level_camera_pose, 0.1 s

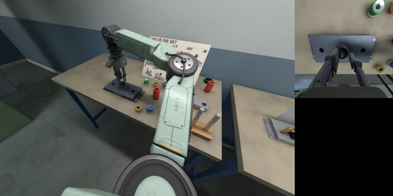R -163 365 531, 0 100 0, 89 0 -46, 30. Base. Head 10 46. Camera 469, 0 72 70, 100 0 0
R459591383500600500589500454030 B500500500 E500500

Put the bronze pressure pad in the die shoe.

R467588376500600500589500454062
